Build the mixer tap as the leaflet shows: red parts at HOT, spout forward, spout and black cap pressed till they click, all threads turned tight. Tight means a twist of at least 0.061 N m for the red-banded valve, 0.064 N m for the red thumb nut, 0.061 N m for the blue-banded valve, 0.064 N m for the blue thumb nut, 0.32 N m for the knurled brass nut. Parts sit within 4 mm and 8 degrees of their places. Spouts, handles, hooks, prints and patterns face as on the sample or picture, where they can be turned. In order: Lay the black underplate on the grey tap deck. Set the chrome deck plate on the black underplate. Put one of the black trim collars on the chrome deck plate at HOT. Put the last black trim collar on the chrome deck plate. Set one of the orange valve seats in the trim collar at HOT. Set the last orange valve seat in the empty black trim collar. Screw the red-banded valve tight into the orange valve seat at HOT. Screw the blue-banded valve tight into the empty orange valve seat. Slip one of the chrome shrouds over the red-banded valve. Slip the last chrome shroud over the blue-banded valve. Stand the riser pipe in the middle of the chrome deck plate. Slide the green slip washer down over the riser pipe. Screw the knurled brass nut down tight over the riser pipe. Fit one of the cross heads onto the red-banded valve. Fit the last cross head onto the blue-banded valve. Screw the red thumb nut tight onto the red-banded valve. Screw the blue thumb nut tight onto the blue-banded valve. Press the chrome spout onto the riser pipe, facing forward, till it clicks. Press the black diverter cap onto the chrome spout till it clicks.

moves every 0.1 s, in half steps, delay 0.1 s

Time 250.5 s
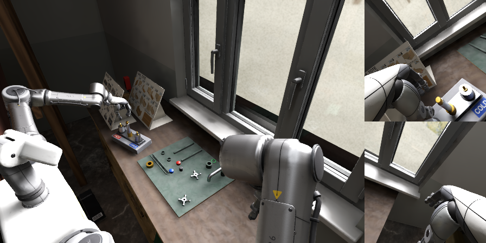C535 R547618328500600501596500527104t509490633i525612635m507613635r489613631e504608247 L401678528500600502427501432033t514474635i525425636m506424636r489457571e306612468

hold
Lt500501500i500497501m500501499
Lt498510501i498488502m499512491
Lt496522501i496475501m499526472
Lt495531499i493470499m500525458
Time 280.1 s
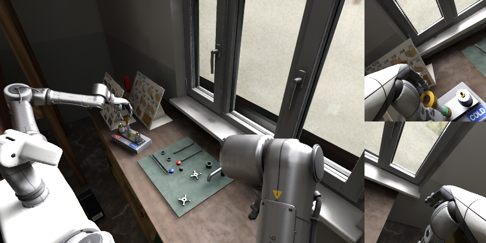C535 R548618328500600501596500527104t509490633i525612635m507613635r489613631e504608247 L404680525500600499436499423034t514476634i526426635m507424635r489454560e308610469

Lt501486497
Lt501486497
Lt501486497
L499500498t501486497
L499506498501500502500t501486497
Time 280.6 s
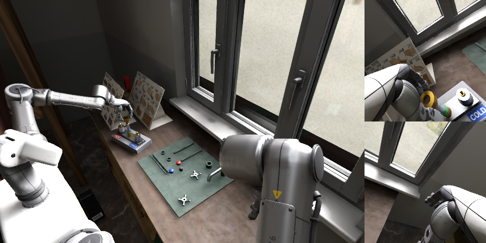C535 R548618328500600501596500527104t509490633i525612635m507613635r489613631e504608247 L404680525500600500435500424034t514476634i526426635m507424635r489454560e308610469

L499508498499500503500t501486497
L499508498499500503500t501486497
L499508498499500503500t501486497
L499506498t501486497
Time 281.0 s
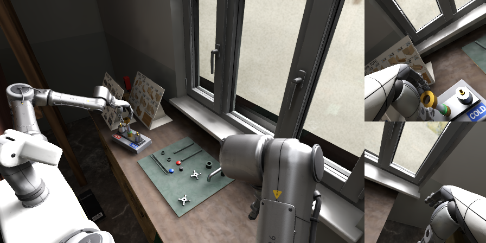C535 R548618328500600501596500527104t509490633i525612635m507613635r489613631e504608247 L404683525498600499435498424034t514476634i526426635m507424635r489454560e310610470

L499504498t501486497
L499504498t501486497
L497506499t501486497
L497508499t501486497
